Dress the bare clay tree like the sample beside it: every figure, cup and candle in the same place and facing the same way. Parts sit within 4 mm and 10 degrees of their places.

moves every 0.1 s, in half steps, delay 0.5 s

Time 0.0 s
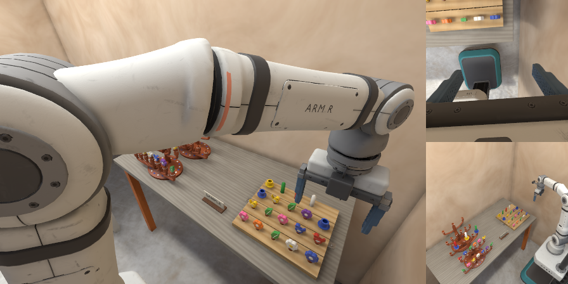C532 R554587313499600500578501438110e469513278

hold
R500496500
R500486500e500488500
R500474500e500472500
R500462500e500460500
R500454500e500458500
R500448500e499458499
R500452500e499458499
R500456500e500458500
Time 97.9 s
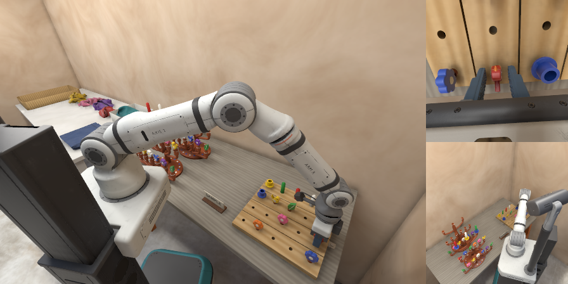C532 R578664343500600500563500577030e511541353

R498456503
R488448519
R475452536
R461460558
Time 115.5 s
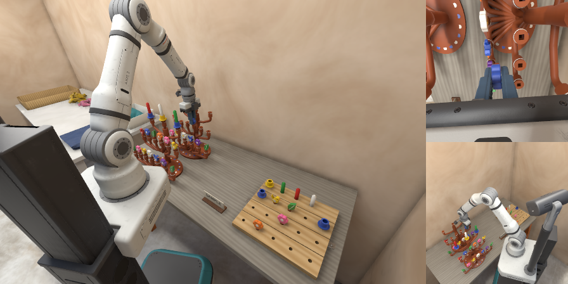C532 R463615487501600499562500578012e438490424

R465506547
R482514524
R494510510
hold
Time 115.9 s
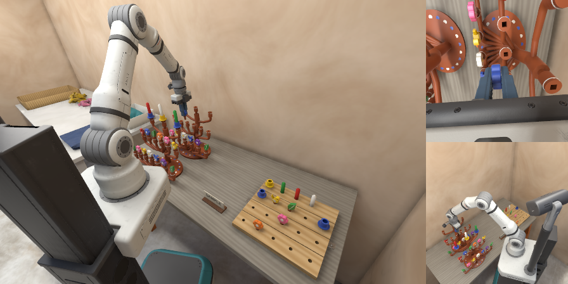C532 R449610506500600500561500579012e432495432

hold
hold
hold
R501510498
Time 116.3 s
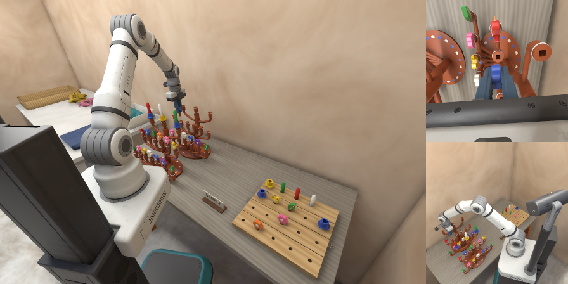C532 R441610517500600500561500579012e428500439

R504522498
R503528499
R502526501
R500526500
R500526500
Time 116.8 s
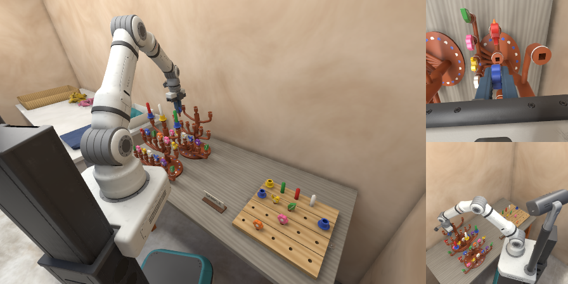C532 R441611517500600500561500579012e428500439

R500526500
R501524498
R501514498
hold
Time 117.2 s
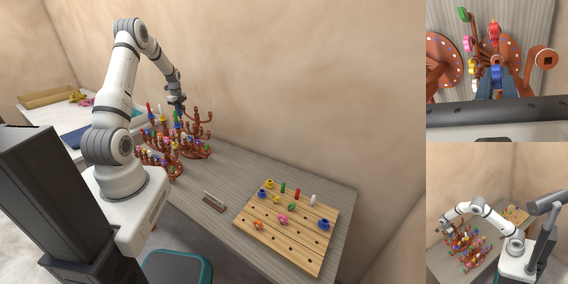C532 R441616517500600500561500579012e429503441

hold
R501500498500500500515
hold
hold
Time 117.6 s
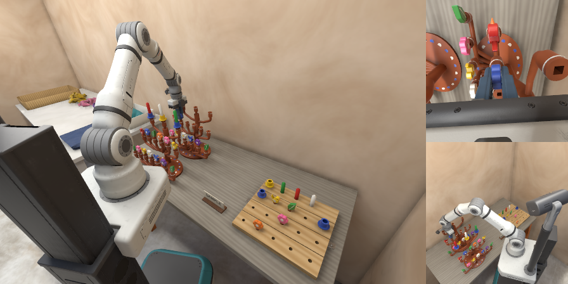C532 R441622517500600500561500579012e429505444

hold
hold
hold
R498494499
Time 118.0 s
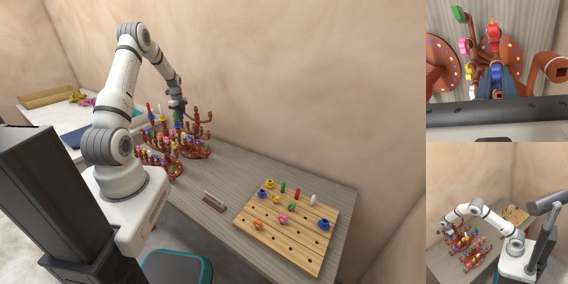C532 R441622517500600500561500579012e429505444

R498466499
R501440498
R511444486
R526466471
R544490450
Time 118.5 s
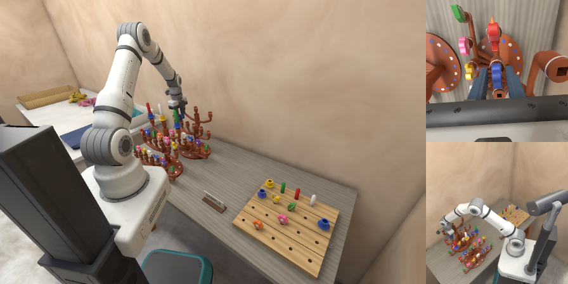C532 R441622517500600500561500579027e429505444

R559508433
R567520424
R568524423500502500504
R568524423
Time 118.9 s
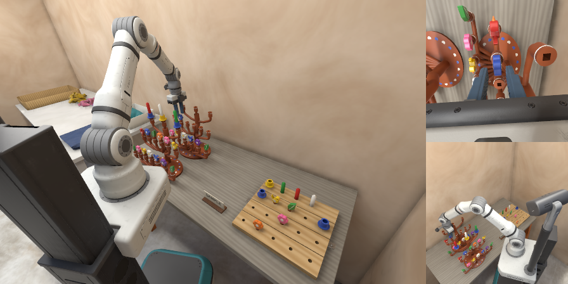C532 R442613516500600500561500579027e429501439

R568524420498500499500
R571520419
R569518421
R569516421
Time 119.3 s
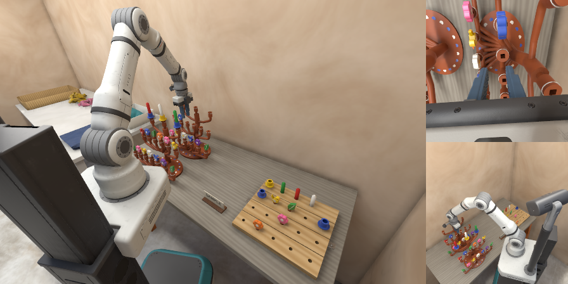C532 R454614503500600500561500579027e434495432

R569516421
R569518421498502499500
R569520421
R569520421
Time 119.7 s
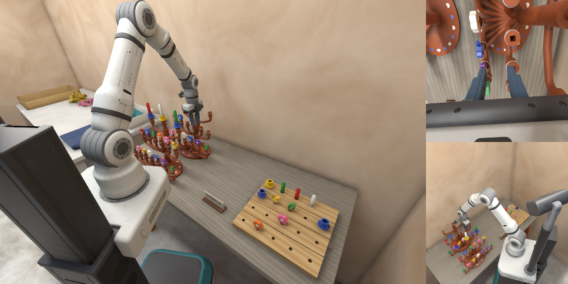C532 R469619485500600500562500579031e442492426

R569520421
R571520422
R569522421
R569520421
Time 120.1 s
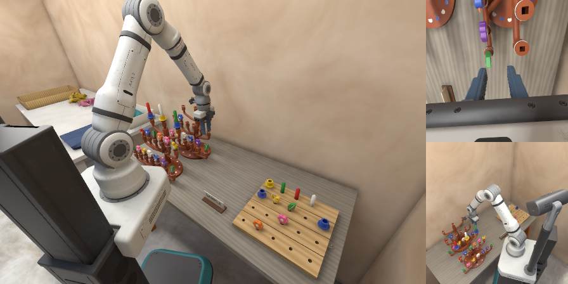C532 R485623468500600500562500578031e451491419

R569518421
R569518421
R569518421498502499500
R571520422
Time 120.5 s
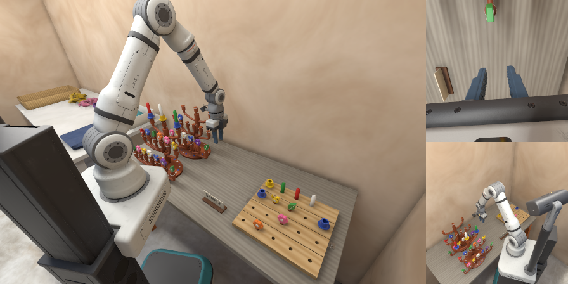C532 R500627451500600500563500578031e461492412

R571520422
R569522421
R569522421
R568522423
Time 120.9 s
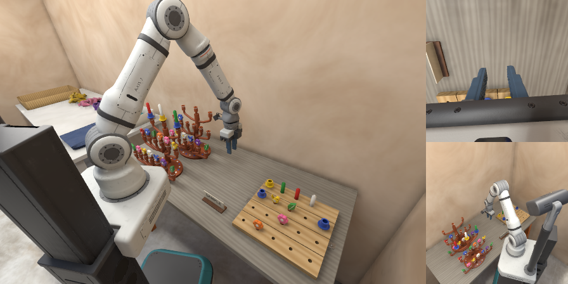C532 R515632433499600500563500578031e471495404

R569520421
R569516421
R569514421
R571516422498502499500
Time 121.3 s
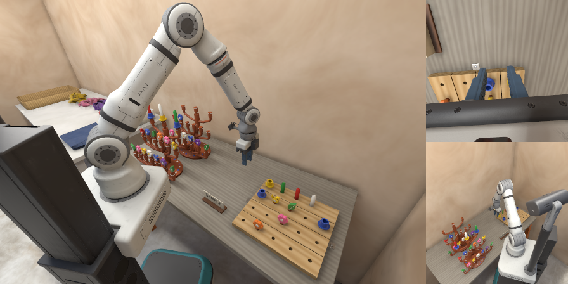C532 R531636416499600500563500577031e482500396

R570516424
R564520429
R556524438
R536526459
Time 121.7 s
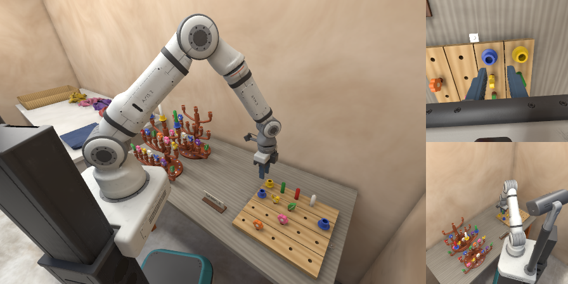C532 R546641399499600500563500578031e491507386

R517522480
R505512496
R500504500
hold
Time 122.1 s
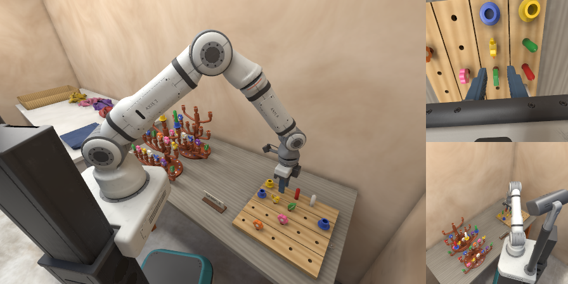C532 R561645382499600500564500577031e499516377

R500500500
R500502500
R500518500
R498538499501498498500
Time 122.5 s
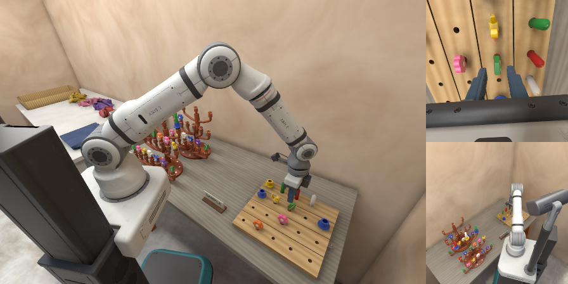C532 R566649377500600500564500577031e503521373

R500552500
R500556500
R500548500
R500532500
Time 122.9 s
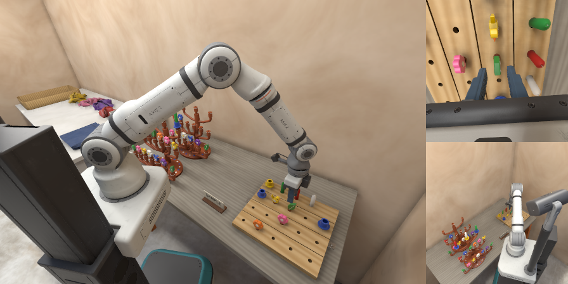C532 R566650377500600500564500577031e503521373

R500514500
hold
R500500500
R500500500500500500469
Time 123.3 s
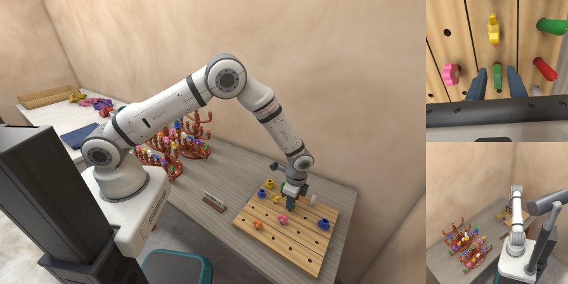C532 R566661377500600500563500578031e507528373

hold
hold
hold
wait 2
R500496500
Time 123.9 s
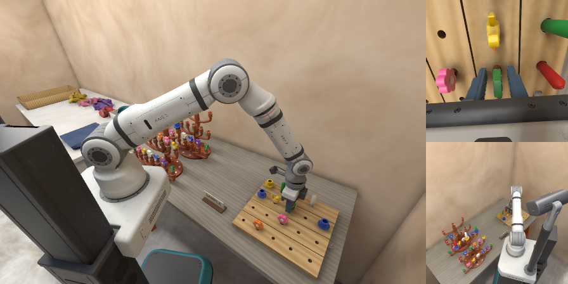C532 R566664377500600500563500578031e508531373

R500476500
R498454503
R490434512
R483424527
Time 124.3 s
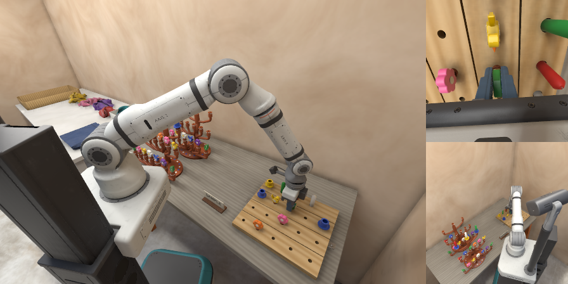C532 R566664377500600500563500578012e508531373

R468424546
R453432563
R444446573
R437458576501498503500
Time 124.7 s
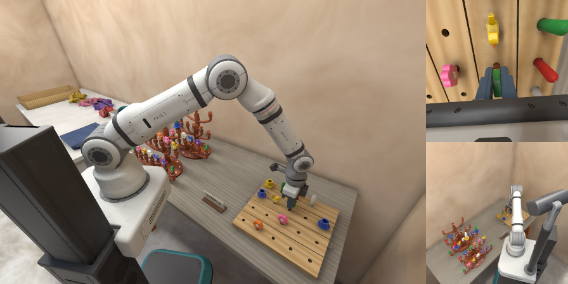C532 R566659377501600500563500578011e506528374

R432470577
R429478578
R429482578
R429482578
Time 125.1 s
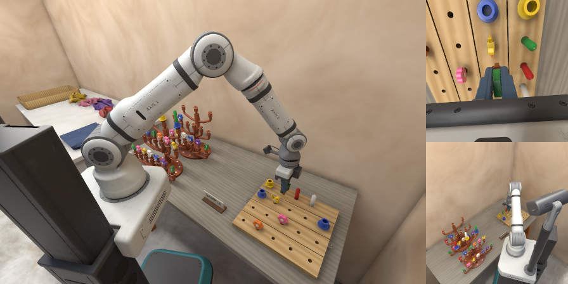C532 R559643386501600500563499578011e498514379

R429482578
R429482578
R429480578
R431478579
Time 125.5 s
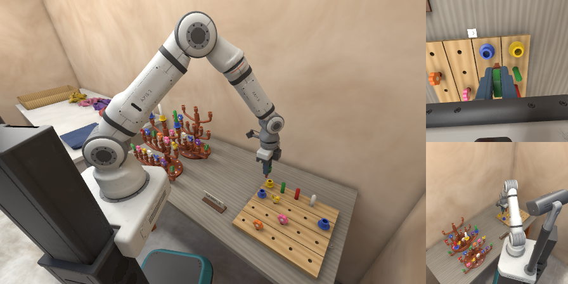C532 R545636403500600500563500578011e488504388

R431476579
R431476579
R431474579
R431476579502498501500
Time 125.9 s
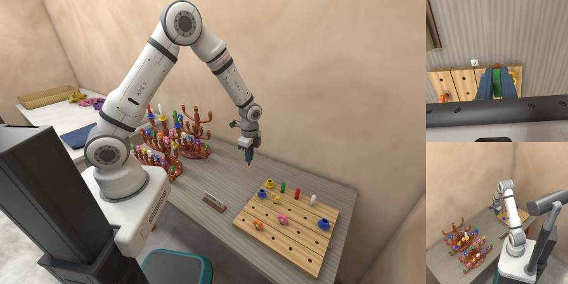C532 R529632420500600500563500578011e478498397

R431476579
R431476579
R432478580
R432478580
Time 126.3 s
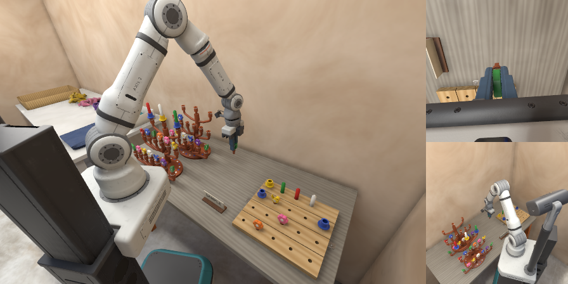C532 R514627438500600499563500578011e468493405

R431478579
R432478580
R432478580
R432476580
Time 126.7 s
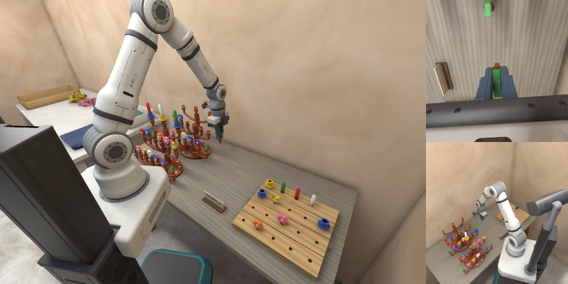C532 R498622455500600500562500579011e457490412

R431474579
R432472577
R433472578
R434472577
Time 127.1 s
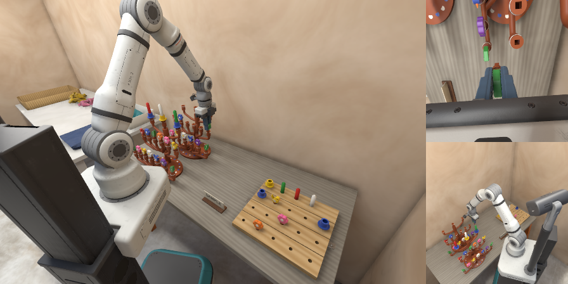C532 R483617472500600500562500579011e448490418

R437478573
R443488563
R463504543502500501500
R480512523
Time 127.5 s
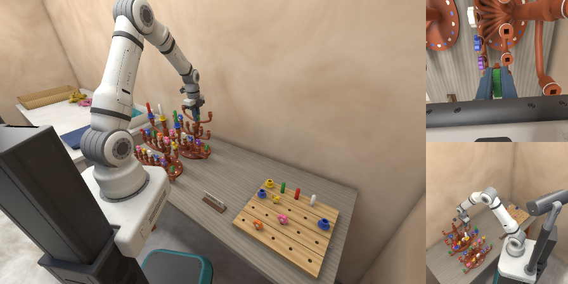C532 R468611490501600500562500579011e440491425

R493510507
hold
hold
hold
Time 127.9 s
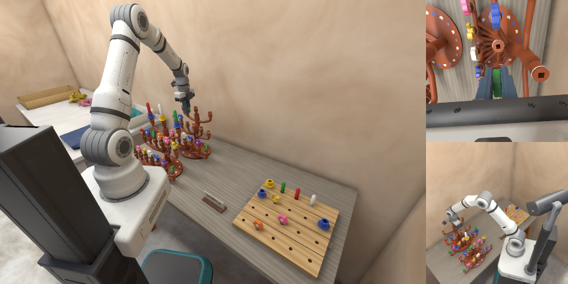C532 R454607506500600499562500579011e434494432

hold
R502512501
R503524499
R503530499
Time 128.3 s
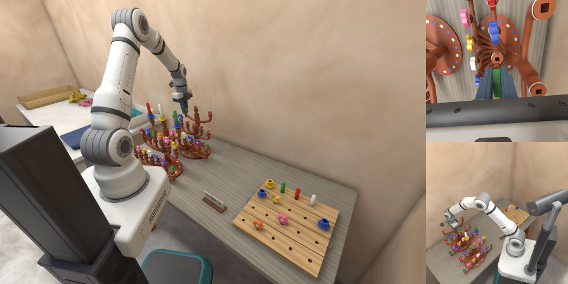C532 R452609509500600500562500579011e433496434

R500528500
R498526499
R498526499
R500526500
R500524500
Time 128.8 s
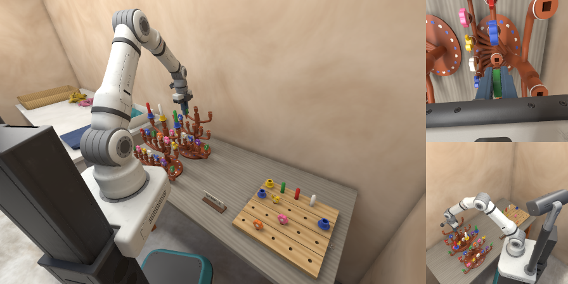C532 R452612509500600500562500579011e433497435

R500514500
hold
hold
R500500500500500500515
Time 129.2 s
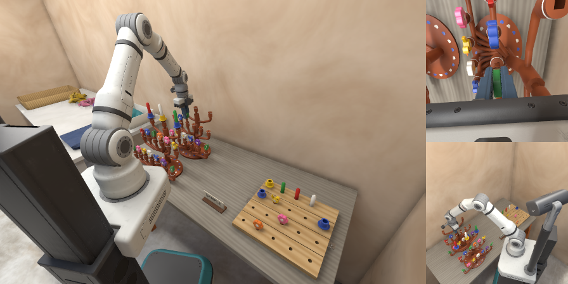C532 R452618509500600500562500579011e434500438

hold
hold
hold
hold
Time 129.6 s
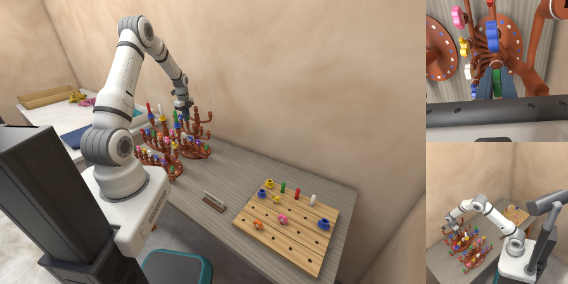C532 R452621509500600500562500579011e434501439

hold
R501492498
R501476498
R500460500
R498450499
